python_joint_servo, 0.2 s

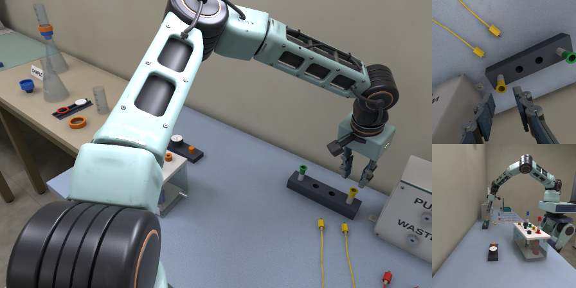R joints 151 -68 112 93 82 57 -51, 636 -133 903, 28 -5 -96, 19 98 0, 34. Torso joints 391. Base. Camera -39 -191 1443, 64 46 -62, 60 -80 2
arm.servo_j([2.637, -1.192, 1.955, 1.619, 1.423, 0.998, -0.883])
arm.gripper.move(0.034)
torso.move(0.391)
base.move(0.000, 0.000, 0.000)

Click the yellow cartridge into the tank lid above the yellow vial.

arm.servo_j([2.655, -1.225, 1.976, 1.597, 1.452, 0.969, -0.859])
